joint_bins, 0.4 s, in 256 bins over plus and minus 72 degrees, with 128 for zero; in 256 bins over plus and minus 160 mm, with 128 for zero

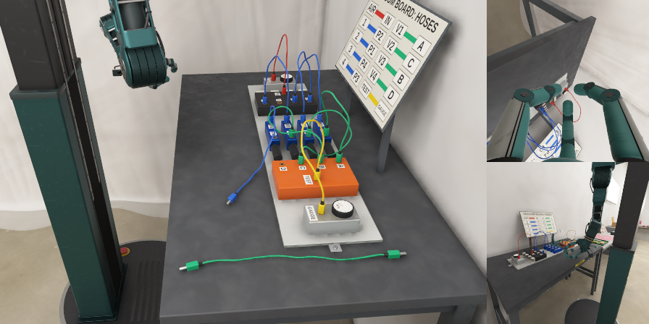R joints -111 -35 137 -18 -93 59, 155 214 148, 56 66 -50, 30 40 86, 25, tips 0 -21 153, 18 10 152, -18 10 152. Torso joints 791. Base. Camera 286 -1088 647, 7 84 -54, 100 -8 0

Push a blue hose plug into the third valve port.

135 129 130 127 124 119 42 128 128 128 128 128 128 128 128 128 128 128 128 128
